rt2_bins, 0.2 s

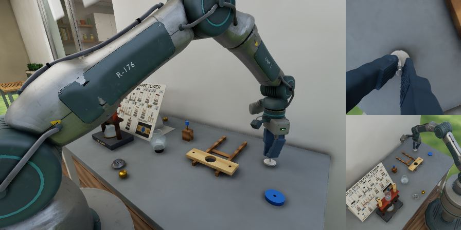R 627 -310 44, 0 -1 -100, 86 51 -1, 11. Base. Camera -23 -320 423, 79 51 -34, 52 -85 -7

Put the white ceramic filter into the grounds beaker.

0 128 128 141 128 128 128 232 128 128 128
